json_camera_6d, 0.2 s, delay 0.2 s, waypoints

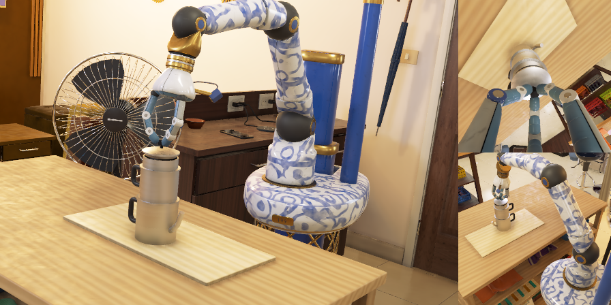R -140 -30 1373, -22 98 -2, -40 -10 -91, 11, tips 0 -13 146, 11 6 147, -13 7 146. Base. Camera 512, 10 -97 -22
{"arm": {"position": [-0.140, -0.030, 1.373], "rotation": [0.889, 0.192, -0.417, -0.404, -0.104, -0.909], "gripper": 0.011, "thumb": [0.000, -0.013, 0.146], "index": [0.011, 0.006, 0.147], "middle": [-0.013, 0.007, 0.146]}, "base": [0.000, 0.000, 0.000]}

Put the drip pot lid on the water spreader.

{"arm": {"position": [-0.141, -0.020, 1.375], "rotation": [0.889, 0.192, -0.416, -0.403, -0.104, -0.909], "gripper": 0.000, "thumb": [0.000, -0.007, 0.143], "index": [0.001, 0.002, 0.142], "middle": [-0.003, 0.003, 0.141]}, "base": [0.000, 0.000, 0.000]}
